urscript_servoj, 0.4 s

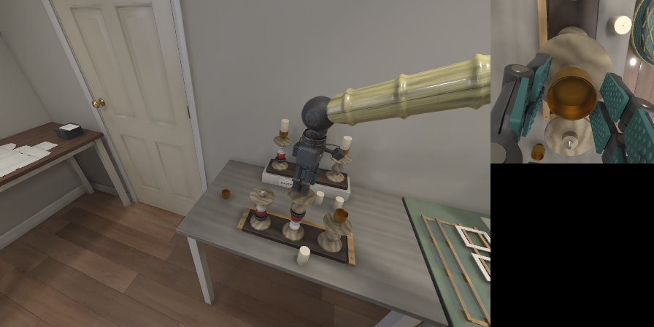R joints 135 27 51 112 -57 -65 -4, 650 -52 275, 0 0 -100, -93 38 0, 49. Torso joints 609. Base. Camera 136 20 694, 79 19 -58, 23 -97 0
servoj([2.3475, 0.4739, 0.8840, 1.9612, -0.9890, -1.1322, -0.0753])
rq_move(144)
set_torso([0.609])
set_base([0.000, 0.000, 0.0000])

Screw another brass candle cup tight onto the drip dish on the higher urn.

servoj([2.2436, 0.5401, 1.0169, 1.9648, -1.0892, -1.2289, -0.8877])
set_torso([0.610])
set_base([0.000, 0.000, 0.0003])
